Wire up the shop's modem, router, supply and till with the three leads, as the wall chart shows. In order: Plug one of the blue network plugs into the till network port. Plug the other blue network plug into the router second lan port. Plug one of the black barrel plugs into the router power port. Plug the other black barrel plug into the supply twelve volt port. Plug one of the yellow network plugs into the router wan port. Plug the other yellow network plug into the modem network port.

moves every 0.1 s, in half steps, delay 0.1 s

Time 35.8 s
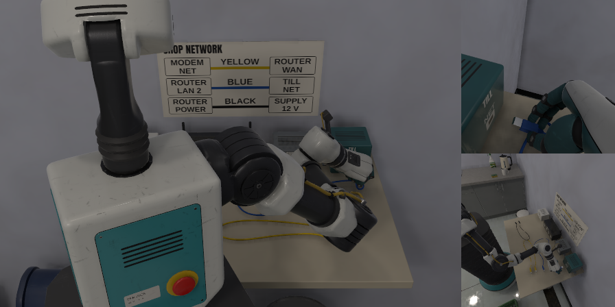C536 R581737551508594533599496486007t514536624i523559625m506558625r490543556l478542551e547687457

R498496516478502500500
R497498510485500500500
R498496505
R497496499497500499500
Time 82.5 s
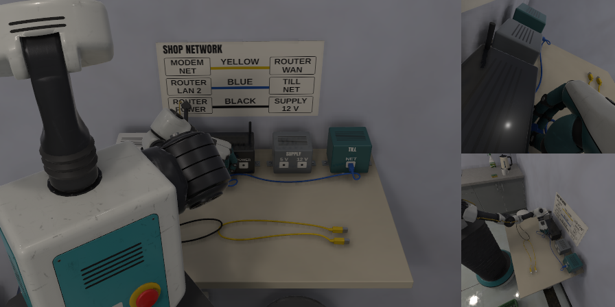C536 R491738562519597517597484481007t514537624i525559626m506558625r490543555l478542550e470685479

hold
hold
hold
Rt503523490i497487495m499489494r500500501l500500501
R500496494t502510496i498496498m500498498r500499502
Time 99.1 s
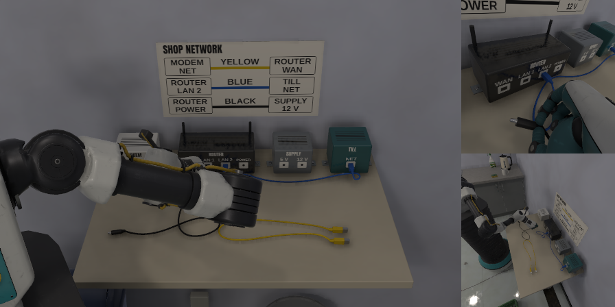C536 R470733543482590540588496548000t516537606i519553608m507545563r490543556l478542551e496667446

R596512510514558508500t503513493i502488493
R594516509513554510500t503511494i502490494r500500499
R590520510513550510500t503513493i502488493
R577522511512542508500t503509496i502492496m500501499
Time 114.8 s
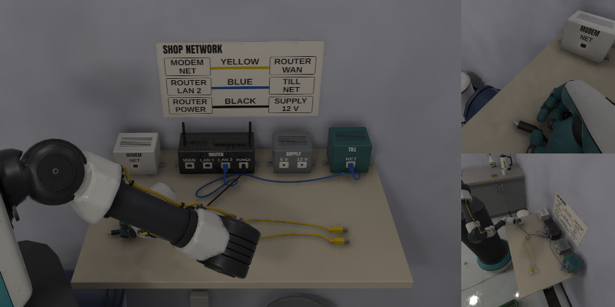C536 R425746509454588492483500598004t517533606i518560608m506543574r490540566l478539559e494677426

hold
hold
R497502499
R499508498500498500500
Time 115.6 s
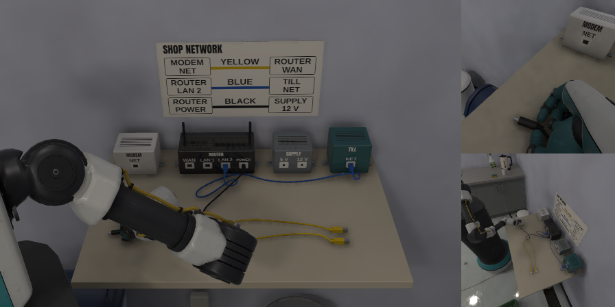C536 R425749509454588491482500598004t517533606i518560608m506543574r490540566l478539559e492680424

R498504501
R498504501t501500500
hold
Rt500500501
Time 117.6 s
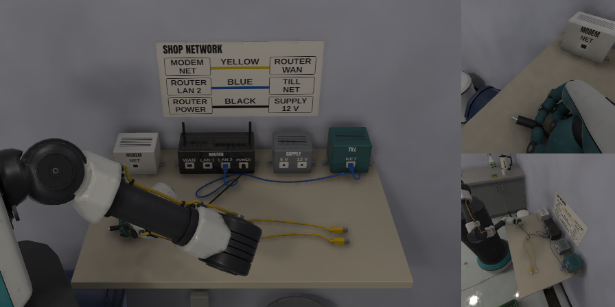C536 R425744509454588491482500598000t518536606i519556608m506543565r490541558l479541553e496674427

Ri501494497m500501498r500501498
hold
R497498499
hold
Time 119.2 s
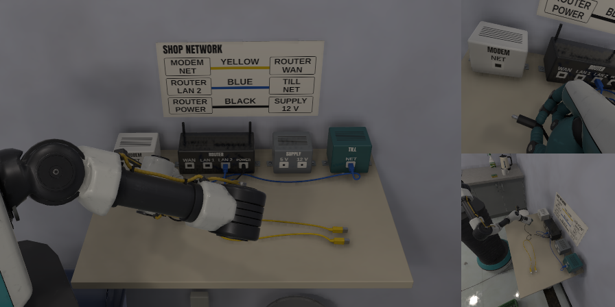C536 R450733534470593521545495589000t518537606i519556608m506545563r490543556l478542551e498667439

R587496535507546497500
R588500528506544500500
R591502525507542502500t502512493i502489493m500500499
R591506518505540502500t502511494i502490494
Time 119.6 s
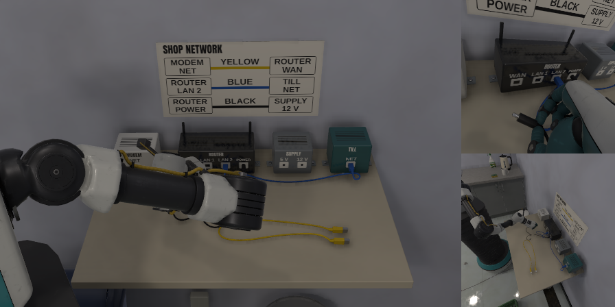C536 R468733541479592533570491570000t517538606i519554607m506545563r490543556l478542551e499663442

R593508513506538504500t501506497i501494497l500500499
R594510510504536505500t501507497
R595512506505534507500t501506497
R591514503506532509500
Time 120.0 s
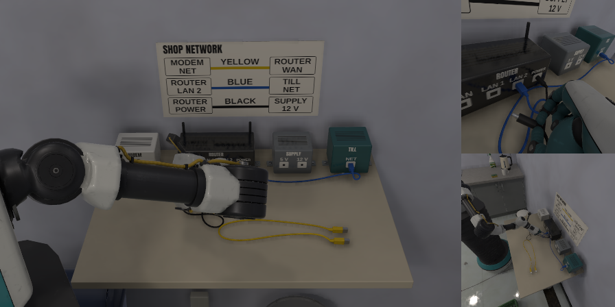C536 R488736543484590541586493550000t517537607i519554608m506545562r490543556l478542550e500660444

R585514497504528509500
R568512497503522507500
R546508497502514506500
R523504498501508502500
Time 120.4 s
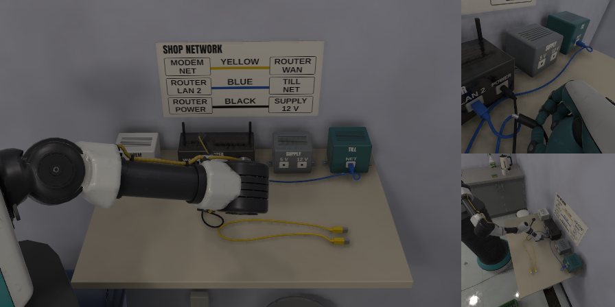C536 R503740543486588545594497535000t517537607i519554608m506545562r490543556l478542550e500659444

hold
hold
hold
hold
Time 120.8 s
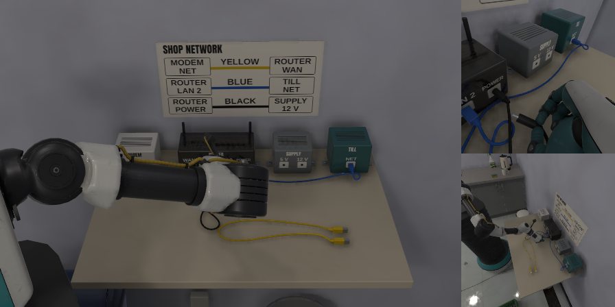C536 R504740544486588545594497534000t517537607i519554608m506545562r490543556l478542550e500659443

hold
R499494496
hold
hold
hold
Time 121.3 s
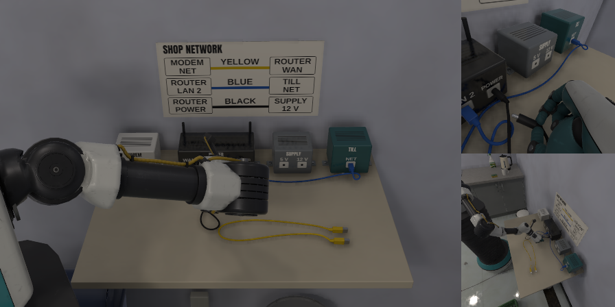C536 R504740543487588545594497534000t517537607i519554608m506545562r490543556l478542550e500658444

B500497498
B502488491
B504476483
B505467477
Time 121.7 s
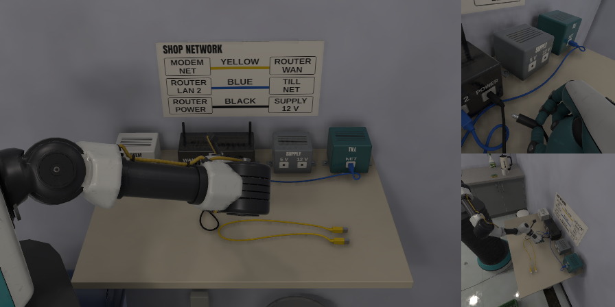C536 R510739542488588546595496532000t517537607i519554608m506545562r490543556l478542550e505659444

B506464475
B505467476
B504477483
B502489492
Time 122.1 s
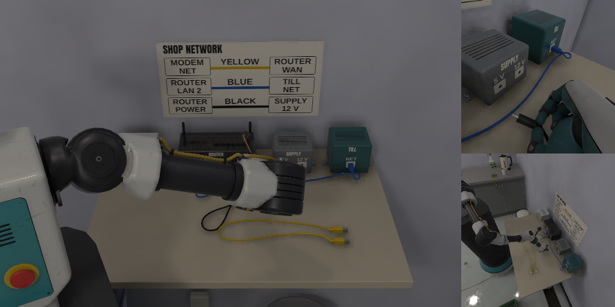C536 R532741544490588546597498526000t517537607i519554608m506545562r490543556l478542550e519658444

hold
hold
hold
hold
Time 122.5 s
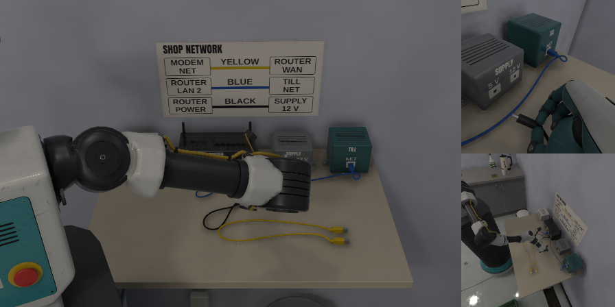C536 R530739543491588546597496526000t517537607i519554608m506545562r490543556l478542550e519658444

hold
hold
hold
hold
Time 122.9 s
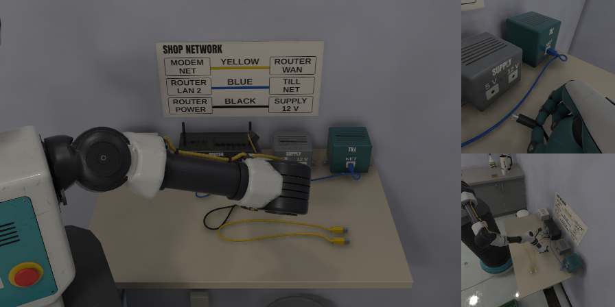C536 R532740543490588546597497526000t517537607i519554608m506545562r490543556l478542550e519659444

hold
hold
R500490500503504497500
R505484502506508493500
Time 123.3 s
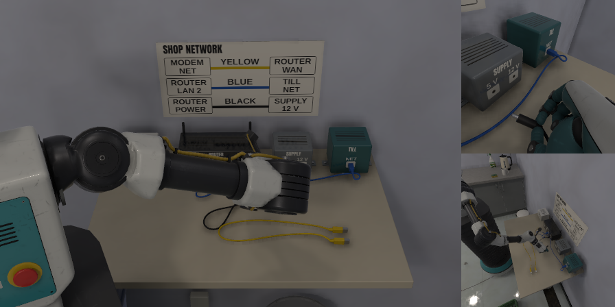C536 R531739543492588547597496525000t517537607i519554608m506545562r490543556l478542550e519659444

R510474505508514493500
R517468506512520491500
R532470505513526495500
R546484503516530502500
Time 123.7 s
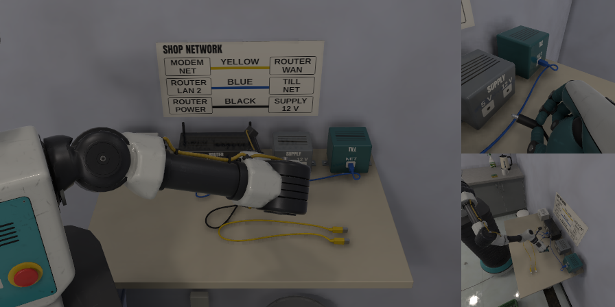C536 R536734544503584554599490511000t517537607i519554608m506545562r490543556l478542550e518660445

R550506508513526510500
R544528509508518514500
R528536511505510513500
R516530509502506510500t501509496i501493496
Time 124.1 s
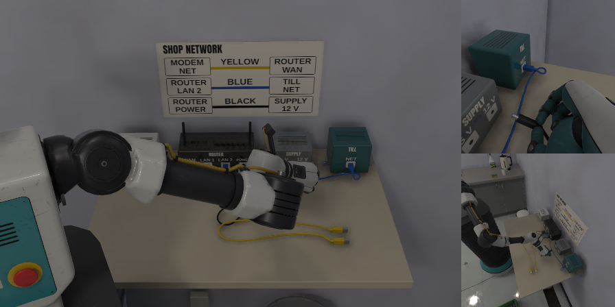C536 R545739547503581559600498497000t517537607i519554608m506545562r490543556l478542550e514669445

R504516505t502510495i502491495
Rt501507496i501494497
hold
hold
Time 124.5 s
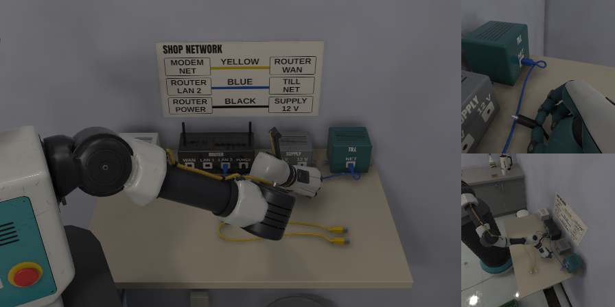C536 R546741547502581558600500496000t517537607i519554608m506545562r490543556l478542550e511673445

hold
hold
R492496501 B499498500
R486496501 B497495500
R481496501 B496492500
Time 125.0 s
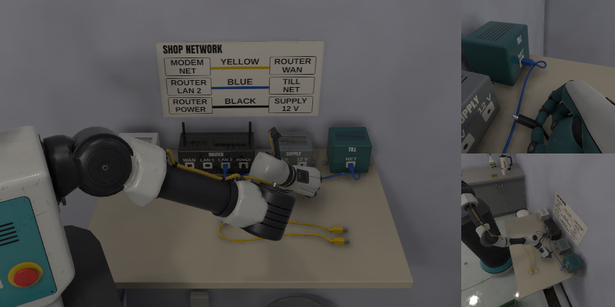C536 R545741548502581558600500496000t517537607i519554608m506545562r490543556l478542550e512673445

R480498499 B495490500
R476496499 B494489500
R470496501 B493487501
R466496500 B493486501
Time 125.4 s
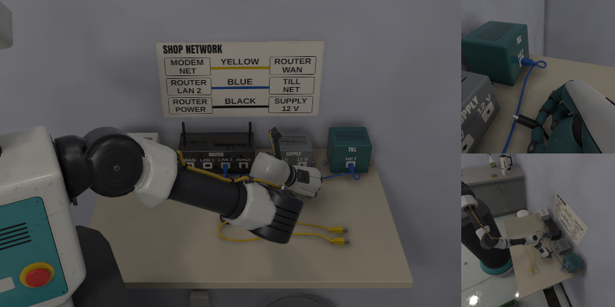C536 R546741547502581559600500496000t517537607i519554608m506545562r490543556l478542550e516675444

R466496500 B493486501
R468496500 B493487500
R470494501 B493488500
R473496502 B494489500
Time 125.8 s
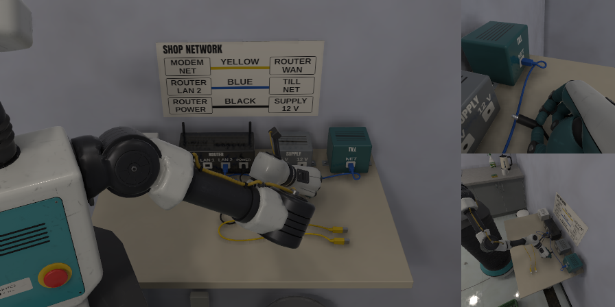C536 R546741547502581558600500496000t517537607i519554608m506545562r490543556l478542550e521677443

R477496501 B495490500
R481496501 B497492500
R487498501 B498495500
hold
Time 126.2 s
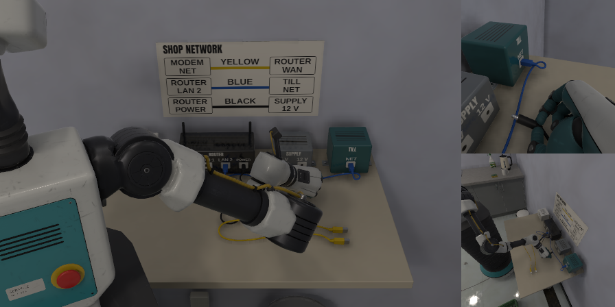C536 R546741547502581559600500496000t517537607i519554608m506545562r490543556l478542550e523679443

hold
hold
hold
hold
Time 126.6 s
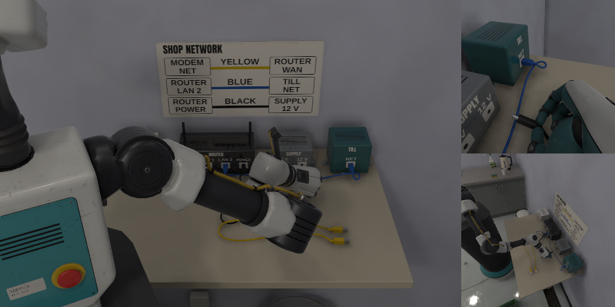C536 R546741547502581559600500496000t517537607i519554608m506545562r490543556l478542550e523679443

R499498503494500500500
R500498506487502501500
R500496511481504501500
R501496514475504501500
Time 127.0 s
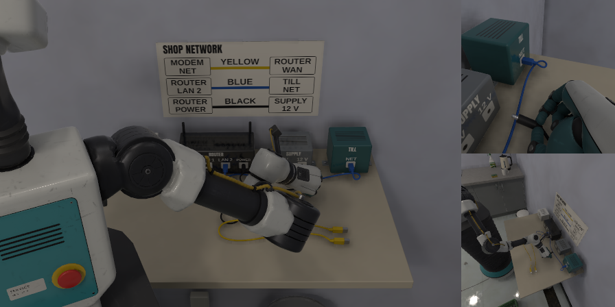C536 R546742548502585552600501495000t517537607i519554608m506545562r490543556l478542550e521680446

R500496517470504501500
R500498517468504502500
R500500517468506502500t501508496i501493497
R500498515473506502500t501507496i501494497
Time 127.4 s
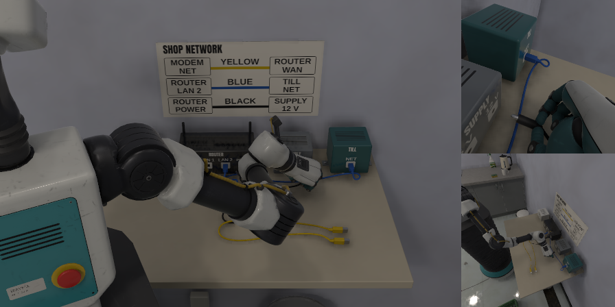C536 R547742551502594533600501492000t517537607i519554608m506545562r490543556l478542550e513684457

R498498511478504500500
R498496507485502500500
hold
R499496498497500499500
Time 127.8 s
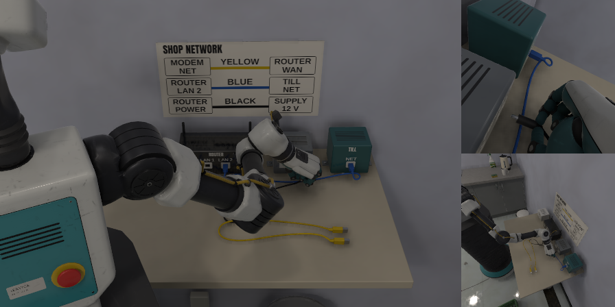C536 R547743553502598522599500490000t517537607i519554608m506545562r490543556l478542550e506685464

hold
R499496498
hold
R497494503
R497494510
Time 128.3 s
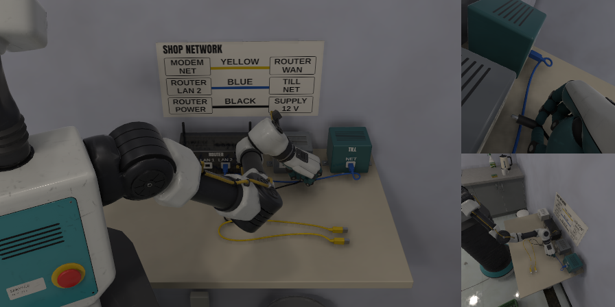C536 R547743553502598521599500490000t517537607i519554608m506545562r490543556l478542550e506685465

R497494514501502502500
R498494516
R497494514
R498494511
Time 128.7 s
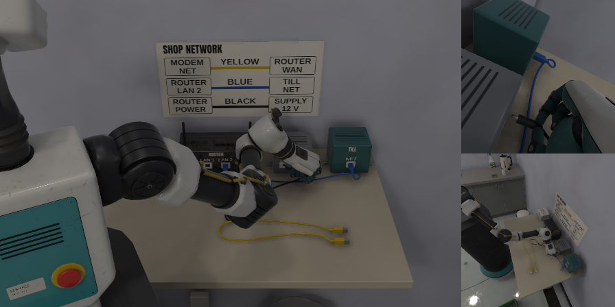C536 R547742556502598522599501489000t517537607i519554608m506545562r490543556l478542550e503685469

R498494507
R497494508t501508496i501493496
R497496508t502510495i502492495
R496496506t502511494i502490494
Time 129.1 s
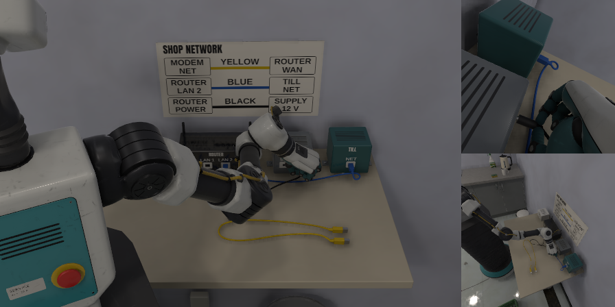C536 R547742558502598521599501489000t516537606i519554608m506545562r490543556l478542550e501685471

Rt502512493
Rt502513492i501488492
Rt503514491i501486491
hold
